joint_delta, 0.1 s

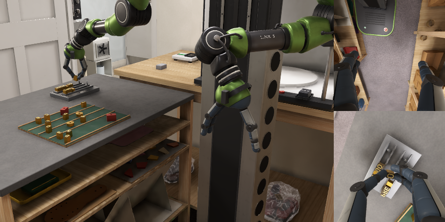R joints 98 12 67 36 -46 107, 40 -761 89, -12 -20 -97, -68 73 -7, 10, tips 0 -14 146, 12 11 146, -12 15 147. L joints -35 -32 118 -34 -109 -60, 223 189 139, 0 0 -100, 0 100 0, 126, tips 0 75 145, 12 -74 147, -12 -74 147. Torso joints 838. Base. Camera 955 643 533, -69 -63 -36, -68 74 0

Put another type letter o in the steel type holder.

R474534434410630663490t500504499i500501500m500495498 B500500500
